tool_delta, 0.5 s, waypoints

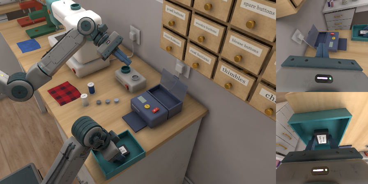R -75 706 435, 35 91 23, -55 0 84, 44. L -42 524 736, 76 52 -39, -61 37 -70, 0. Camera 729, 0 68 73, 100 0 0

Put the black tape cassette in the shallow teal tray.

R501500502500501500523 L500500500500500500505
